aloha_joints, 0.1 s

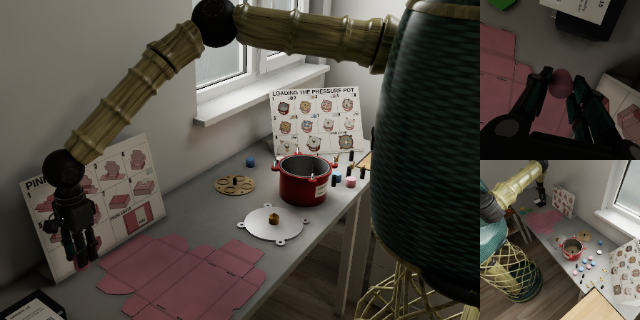R joints 100 -3 43 68 -57 -52 -16, 834 130 160, 0 0 -100, 95 -33 0, 34. Torso joints 838. Base. Camera 223 800 810, 27 -86 -44, -96 -30 0
[1.746, -0.045, 0.748, 1.195, -0.998, -0.915, -0.276, 0.30, 0.838, 0.000, 0.000, 0.000]

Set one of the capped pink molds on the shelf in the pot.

[1.748, -0.042, 0.748, 1.199, -0.999, -0.912, -0.276, 0.26, 0.838, 0.000, 0.000, -0.032]
